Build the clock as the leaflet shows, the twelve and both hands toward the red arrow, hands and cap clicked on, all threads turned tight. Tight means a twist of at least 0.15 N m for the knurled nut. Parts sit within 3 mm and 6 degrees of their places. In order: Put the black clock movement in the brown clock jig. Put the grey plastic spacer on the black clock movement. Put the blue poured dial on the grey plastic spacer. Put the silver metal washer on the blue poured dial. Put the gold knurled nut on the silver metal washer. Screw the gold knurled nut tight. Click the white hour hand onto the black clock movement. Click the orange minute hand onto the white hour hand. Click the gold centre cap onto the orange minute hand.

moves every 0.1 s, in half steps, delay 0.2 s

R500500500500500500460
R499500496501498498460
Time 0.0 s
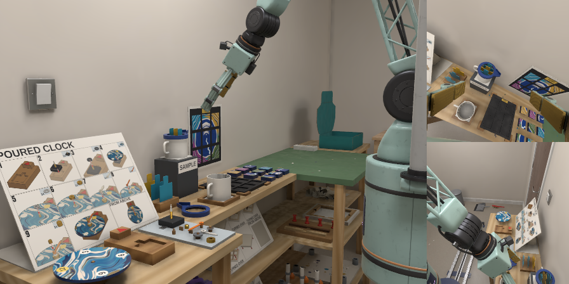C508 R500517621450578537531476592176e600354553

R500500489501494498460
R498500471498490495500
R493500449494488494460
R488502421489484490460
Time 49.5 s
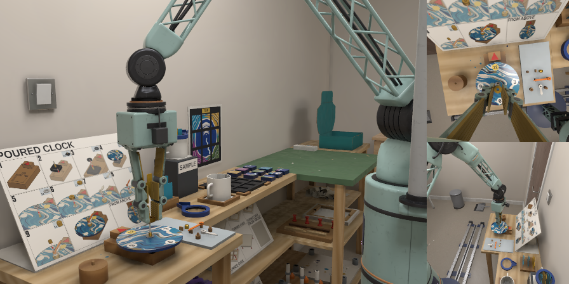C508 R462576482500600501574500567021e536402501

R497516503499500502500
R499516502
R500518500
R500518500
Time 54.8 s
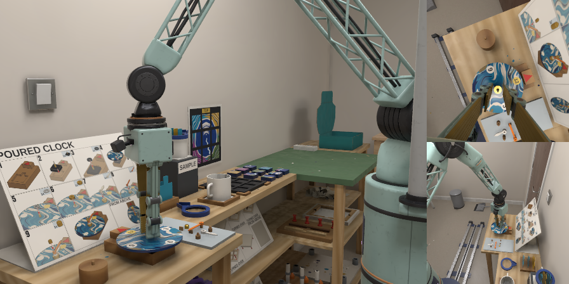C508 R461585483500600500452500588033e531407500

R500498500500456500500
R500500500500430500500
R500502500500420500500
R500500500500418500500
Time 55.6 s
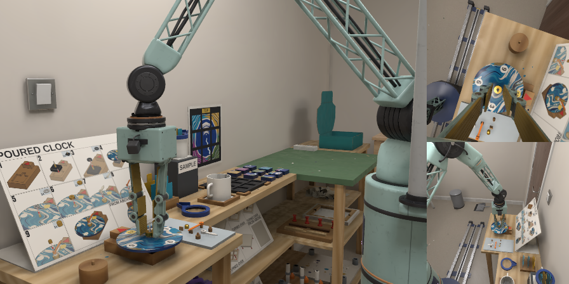C508 R461585483500600500403500524033e531407501

R500500500500420500500
R500500500500418500500
R500500500500418500500
R500500500500420500500
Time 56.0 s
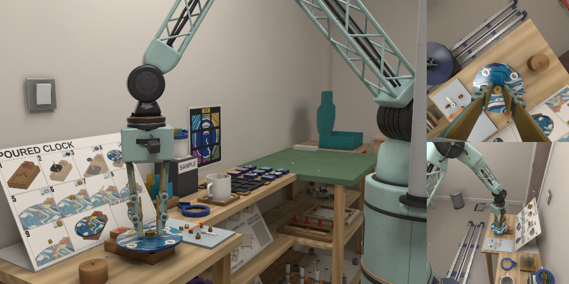C508 R461585483500600499410500457033e531407501

R500500500501422498500
R500500500501420498500
R500500500500420500500
R500500500500420500500
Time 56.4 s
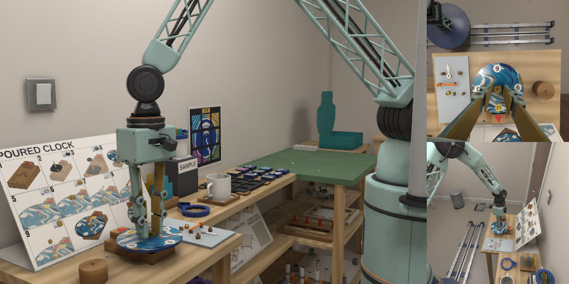C508 R461585483501600500451500413033e531407501

R500500500500420500500
R500500500500420500500
R500500500500420500500
R500500500500418500500
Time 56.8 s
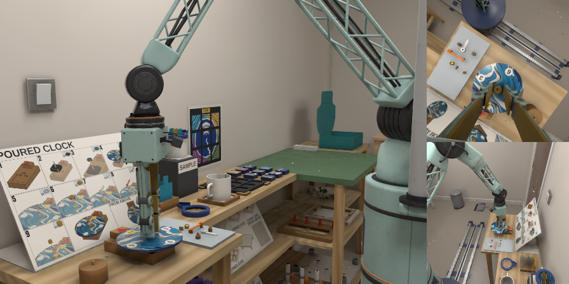C508 R461585483501600500510500400033e531407500

R500500500500416500500
R500500500500418500500
R500500500500420500500
R500500500500420500500
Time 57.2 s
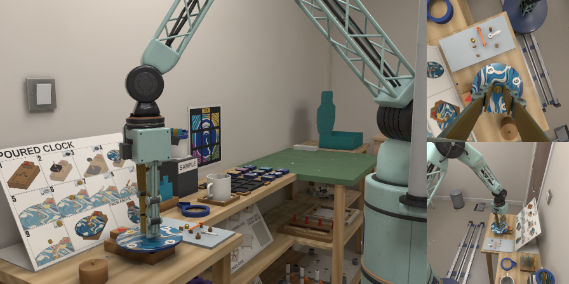C508 R461585483501600501560500420033e531407500

R500500500500420500500
R500498500500420500500
R500500500500420500500
R500500500500420500500
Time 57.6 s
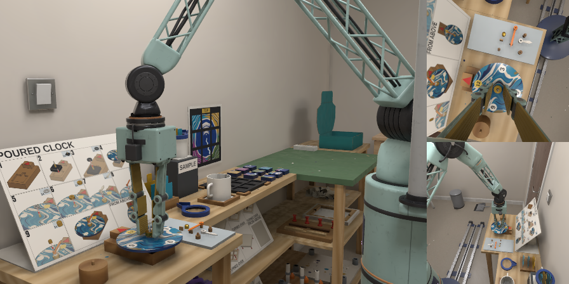C508 R461585482500600501595500469033e531407500

R500500500500420500500
R500500500500420500500
R500500500500418500500
R499500502500418500500
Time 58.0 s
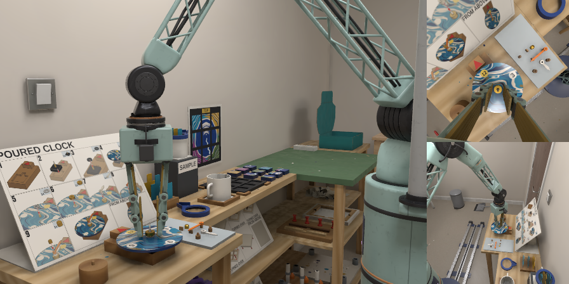C508 R461585482500600501593500536033e531407500

R500500500500420500500
R500500500500420500500
R500500500500432500467
R500498500500464500500
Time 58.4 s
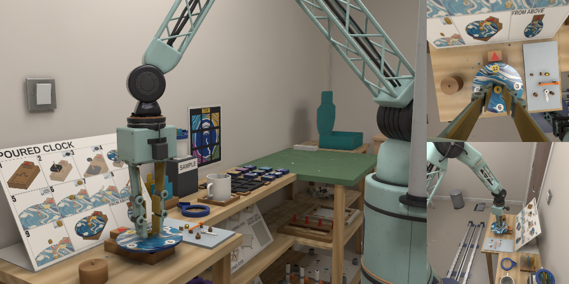C508 R461585482499600501561500579033e531407500

R500500500
hold
hold
hold
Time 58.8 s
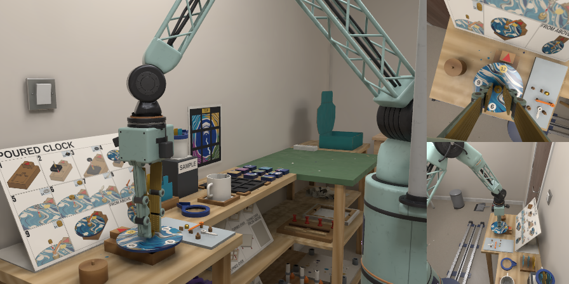C508 R461585482499600500541500591033e531407500

hold
hold
hold
hold
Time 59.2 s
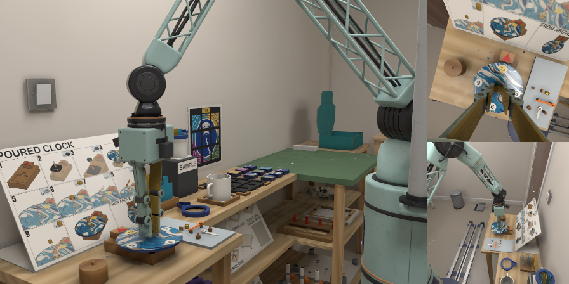C508 R461585483499600500541500591022e531407500

R500500500500512500500
R500500500500544500500
R500500500500570500500
R500500500500580500500
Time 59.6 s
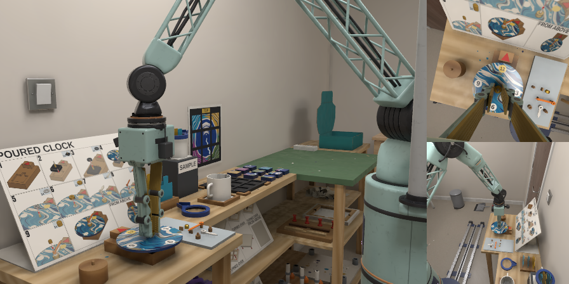C508 R461585483499600500554500584022e531407500

R500500500500580500500
R500500500500580500500
R500500500500580500500
R500500500500580500500
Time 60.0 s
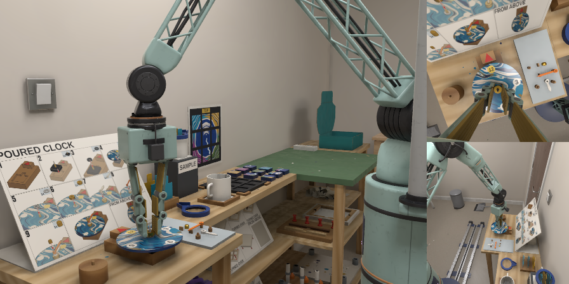C508 R461585483499600501592500538022e531407500

R500500500500580500500
R500500500500580500500
R500500500498582499500
R500500500498582499500
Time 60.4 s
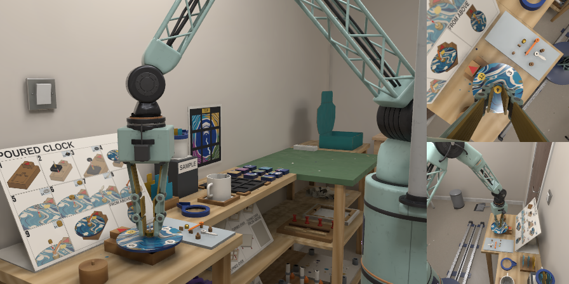C508 R461585483500600501596500471022e531407500

R500500500500580500500
R500500500500580500500
R500500500500582500500
R500500500500582500500
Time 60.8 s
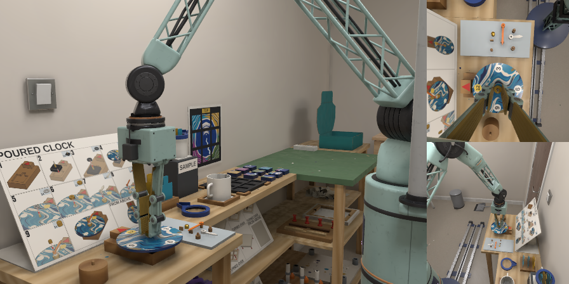C508 R461585483500600500562500421022e531407500

R500500500500582500500
R500500500500582500500
R500500500498582499500
R500500500500580500500
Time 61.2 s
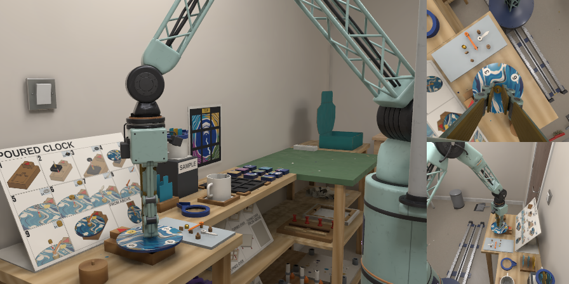C508 R461585483500600500504500400022e531407500

R500500500500580500500
R501500498500580500500
R500500500500580500500
R500500500500580500500
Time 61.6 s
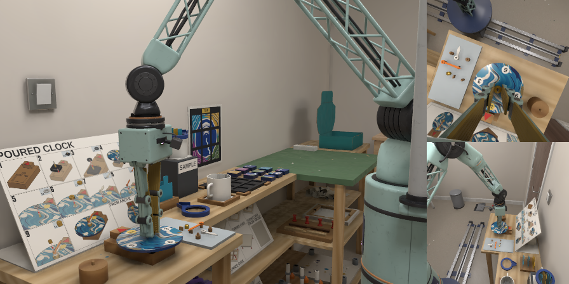C508 R461585483501600500446500416022e531407500

R500500500500582500500
R500500500500582500500
R500500500500580500500
R500500500500580500500
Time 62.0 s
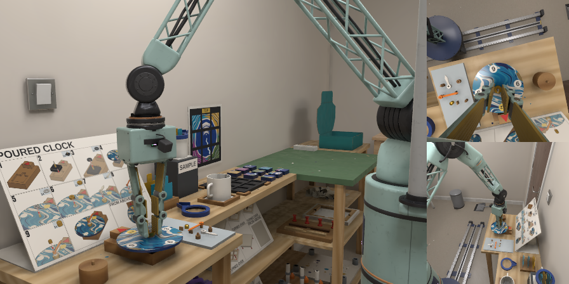C508 R461585483500600500407500462022e531407501

R500500500500580500500
R498500499500580500500
R498500499500580500500
R500500500500580500500
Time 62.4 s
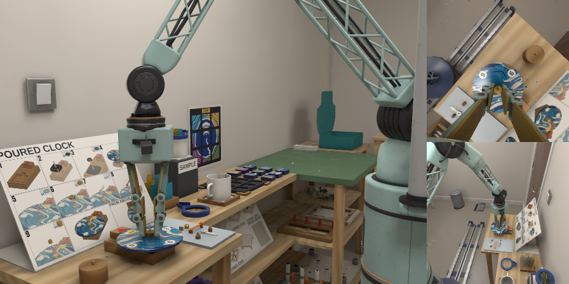C508 R461585483500600500402500522022e531407501

R500500500499580502500
R500500500499580502500
R500500500500580500500
R500500500501568498500
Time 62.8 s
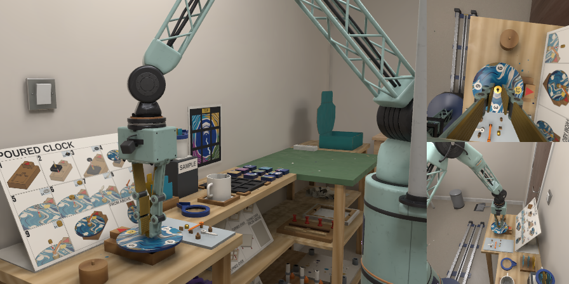C508 R461585483499600499433500574022e531407501

R498498499500536500500
hold
R500500500
R500500500500500500500
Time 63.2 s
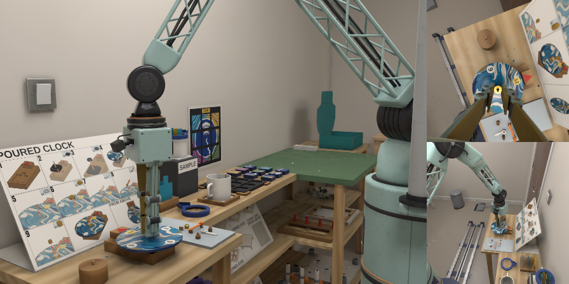C508 R461585483499600500452500588021e531407501

hold
hold
R500500500500500500511
hold
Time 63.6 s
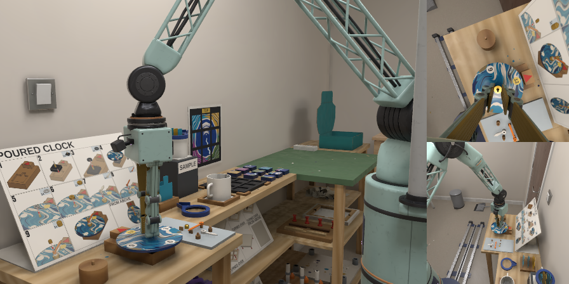C508 R461585483500600500452500588021e531407501

hold
hold
hold
hold
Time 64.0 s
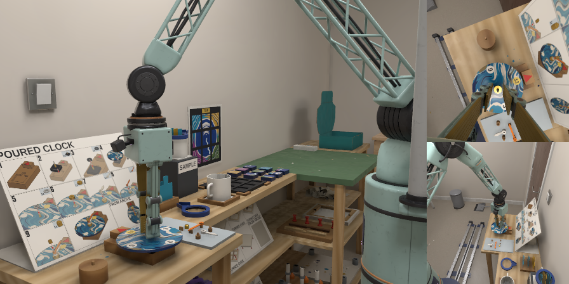C508 R461585483499600500452500588033e531407501

R500500500500488500500
R500500500500456500500
R500500500500430500500
R500500500500420500500
R500500500500420500500
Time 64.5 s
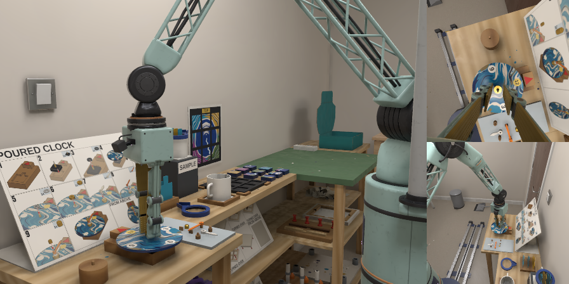C508 R461585483500600500429500570033e531407501

R500500500500420500500
R500500500500420500500
R500500500500420500500
R502500501500418500500
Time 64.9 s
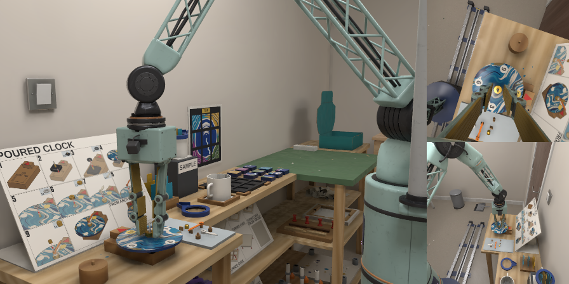C508 R461585483500600499401500517033e531407501

R502500501500418500500
R500500500500420500500
R500500500500420500500
R500500500500420500500
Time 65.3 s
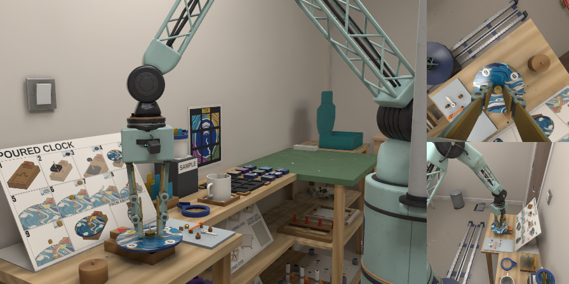C508 R461585483500600499407500464033e531407501

R500500500500420500500
R500500500500420500500
R500500500500420500500
R500498500500420500500
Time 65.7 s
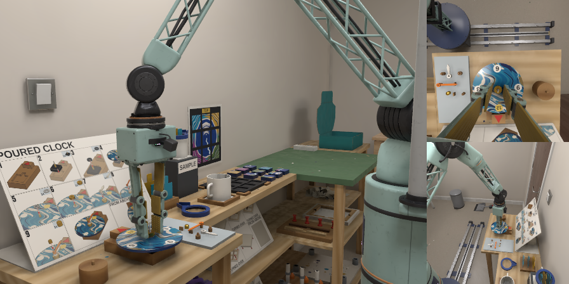C508 R461585483500600499445500417033e531407501

R500500500500420500500
R500500500500420500500
R500500500500420500500
R500500500500418500500
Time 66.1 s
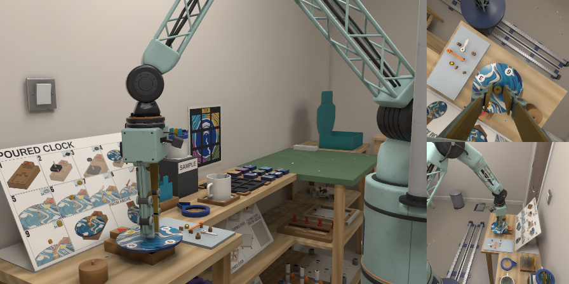C508 R461585483501600500502500400033e531407501

R500500500500416500500
R500500500500418500500
R500500500500420500500
R498500499500420500500
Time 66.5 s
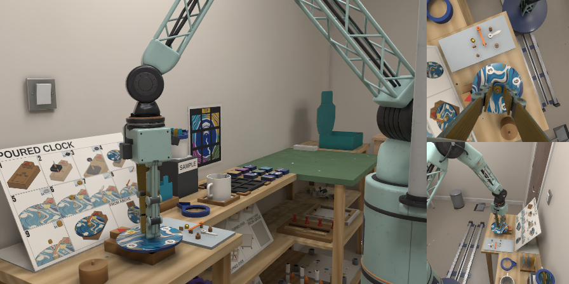C508 R461585483501600500566500425033e531407500

R498500499500420500500
R500500500500420500500
R500500500500420500500
R500500500500420500500
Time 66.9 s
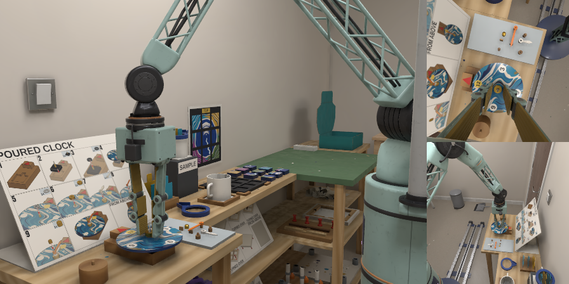C508 R461585483501600500595500469033e531407500

R500500500499418502500
R500500500499418502500
R502500501500420500500
R500500500500420500500
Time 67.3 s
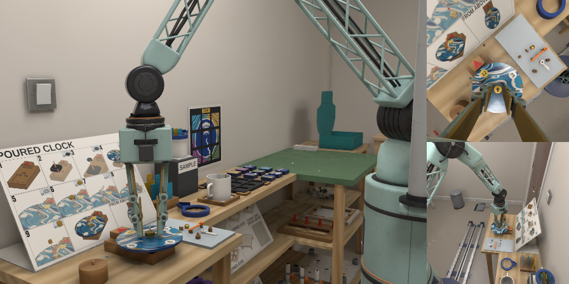C508 R461585483500600500593500537033e531407500

R500500500500420500500
R500500500500420500500
R500500500500434500467
R500500500500464500500
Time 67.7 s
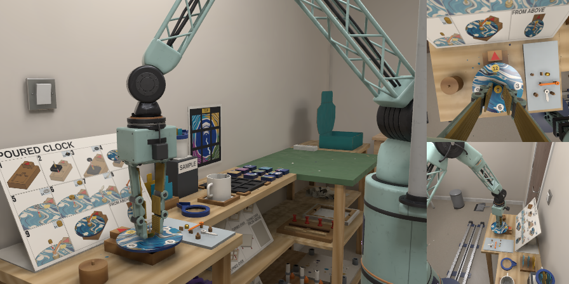C508 R461585482499600500555500583033e531407500

hold
hold
R500500500
hold
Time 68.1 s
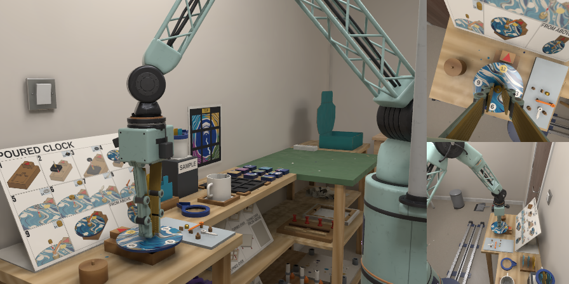C508 R461585483499600500541500591022e531407500

R500500500500514500500
R500500500500544500500
R500500500500570500500
R500500500500580500500
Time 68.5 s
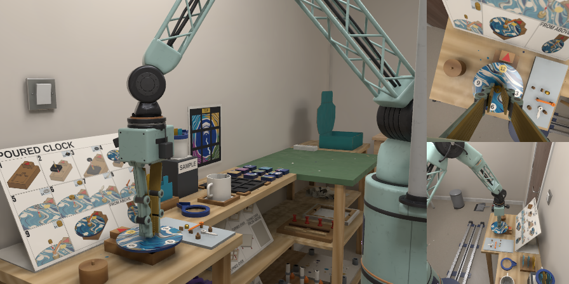C508 R461585483499600500554500584022e531407500

R500500500500580500500
R500500500500580500500
R500500500501580498500
R500500500501580498500
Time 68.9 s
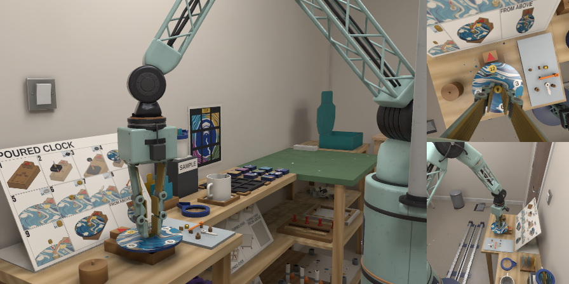C508 R461585483499600500589501545022e531407500

R500500500500580500500
R500500500500580500500
R500500500500580500500
R500500500500580500500
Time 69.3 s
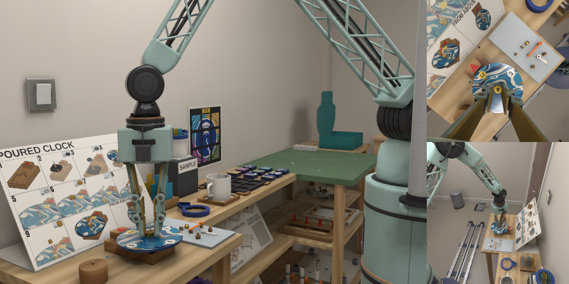C508 R461585483500600501598500478022e531407500

R500500500500580500500
R500500500500582500500
R500500500498582499500
R500500500500582500500
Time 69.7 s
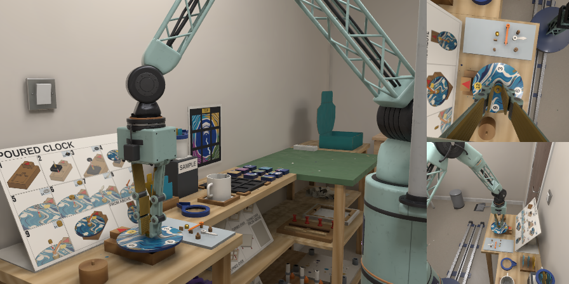C508 R461585483500600501573500432022e531407500

R500500500500582500500
R500500500500584500500
R500500500498584499500
R500500500498582499500
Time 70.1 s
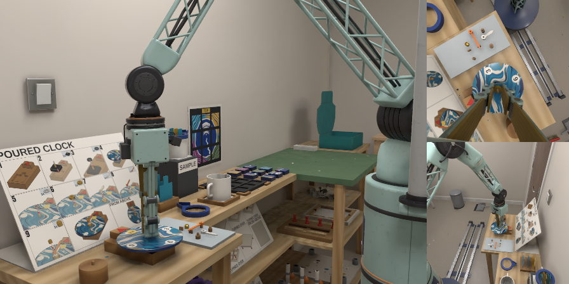C508 R461585483500600501519501402022e531407500

R500500500500582500500
R501500498500580500500
R501500498500580500500
R500500500500580500500
